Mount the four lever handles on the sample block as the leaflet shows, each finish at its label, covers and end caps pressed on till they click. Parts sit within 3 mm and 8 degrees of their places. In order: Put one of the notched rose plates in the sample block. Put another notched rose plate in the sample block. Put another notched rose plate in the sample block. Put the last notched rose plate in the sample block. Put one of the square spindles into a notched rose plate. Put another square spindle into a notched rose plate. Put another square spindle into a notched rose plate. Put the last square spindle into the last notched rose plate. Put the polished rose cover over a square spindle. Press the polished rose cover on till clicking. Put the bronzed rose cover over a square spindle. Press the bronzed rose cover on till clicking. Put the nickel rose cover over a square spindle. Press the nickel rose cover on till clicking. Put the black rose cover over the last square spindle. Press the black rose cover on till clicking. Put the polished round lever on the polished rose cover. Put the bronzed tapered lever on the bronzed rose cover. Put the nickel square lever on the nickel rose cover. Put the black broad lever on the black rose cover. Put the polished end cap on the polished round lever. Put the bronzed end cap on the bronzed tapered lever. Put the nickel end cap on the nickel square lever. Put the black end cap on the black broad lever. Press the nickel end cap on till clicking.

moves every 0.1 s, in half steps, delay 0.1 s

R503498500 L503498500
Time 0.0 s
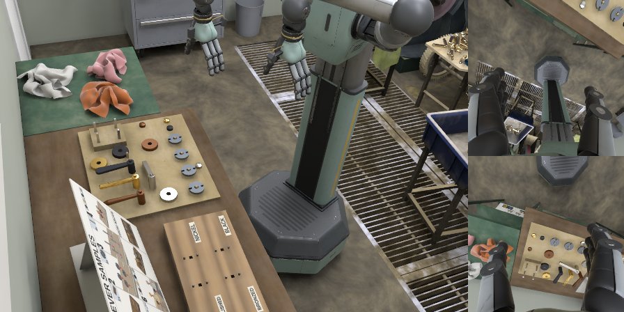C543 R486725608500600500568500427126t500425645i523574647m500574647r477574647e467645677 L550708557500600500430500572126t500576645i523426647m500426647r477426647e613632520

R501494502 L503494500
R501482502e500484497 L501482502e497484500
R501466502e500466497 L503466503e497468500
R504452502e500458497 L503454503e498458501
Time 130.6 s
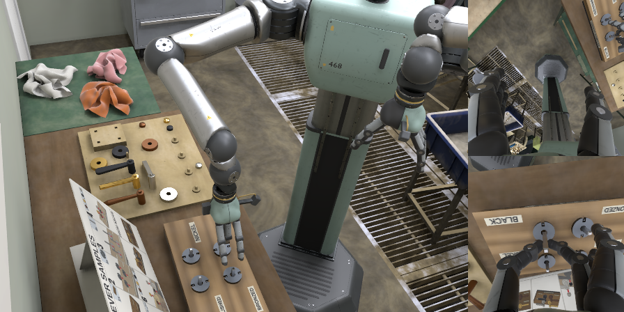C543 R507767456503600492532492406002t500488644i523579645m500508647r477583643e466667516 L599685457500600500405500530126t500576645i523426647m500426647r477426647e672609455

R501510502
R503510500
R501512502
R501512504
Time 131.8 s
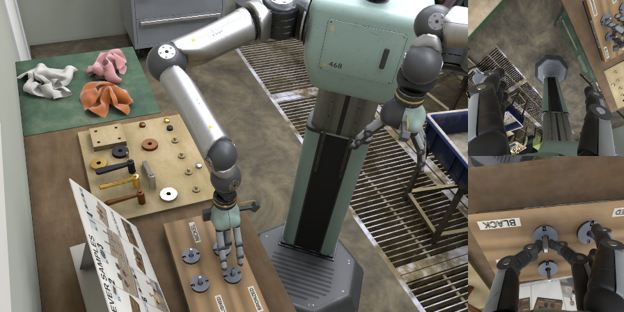C543 R508773456502600494532493405002t500488644i523579645m500508647r477583643e467670515 L600685457500600500405500530126t500576645i523426647m500426647r477426647e672609455

R501512502
R501506502
hold
hold
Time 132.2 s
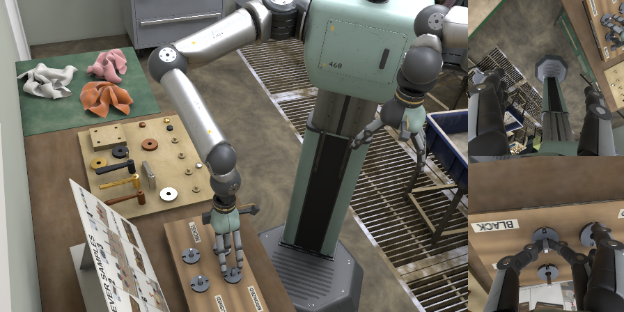C543 R507776456502600494532493405002t500488644i523579645m500508647r477583643e468672514 L600685457500600500405500530126t500576645i523426647m500426647r477426647e672609455

hold
Rt500509496i500499500m500485493r500504497
Rt500503499m500495498r500502499
Rt500499500i500501500m500501500r500501500
Ri500501500
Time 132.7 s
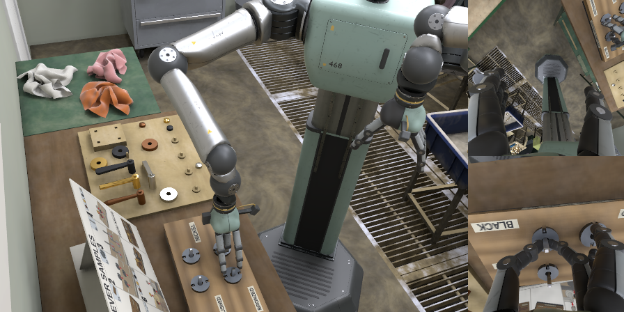C543 R507776456502600494532493405004t500488644i523578645m500510647r477583644e468672514 L600685457500600500405500530126t500576645i523426647m500426647r477426647e672609455

Rt500498500
Rm500500499
Rt500496500i500504498m500503499r500503498
Rt500492501i500511494m500507499r500508495
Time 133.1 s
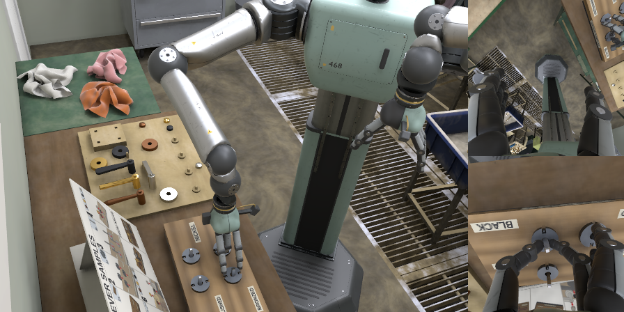C543 R507776456502600494532493405006t500487644i523579645m500511647r477584643e468672514 L600685457500600501405500530126t500576645i523426647m500426647r477426647e672609455

Rt500490501i500514492r500513491
Rt500490502i500513491m500503500r500513491
Rt500491502i500512491r500509493
Rt500492502i500510493
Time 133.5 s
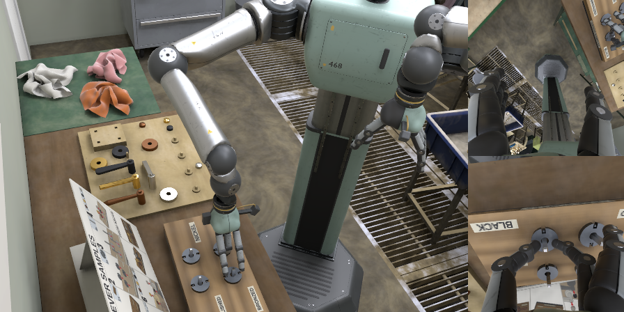C543 R508776456502600493532493405018t500481644i523593636m500517646r477597635e468672514 L600685457500600500405500530126t500576645i523426647m500426647r477426647e672609455

Rr500504496
Ri500504497r500503497
Rr500503497
R501500504t500495502r500503498
R501484504t500496502
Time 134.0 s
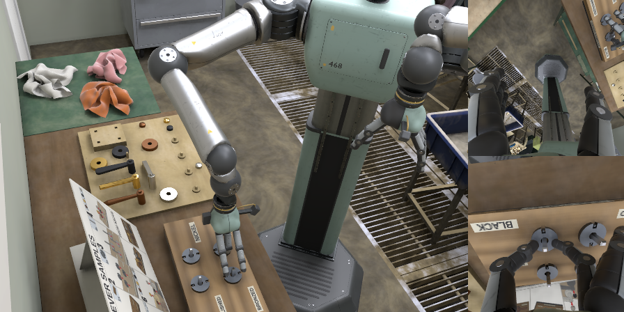C543 R508775456502600493532493405021t500479644i523603629m500517646r477599632e468672514 L600685457500600500405500530126t500576645i523426647m500426647r477426647e672609455

R500466503r500503497
R501456502t500502500
R501458502t500506499
R501472502e501480494
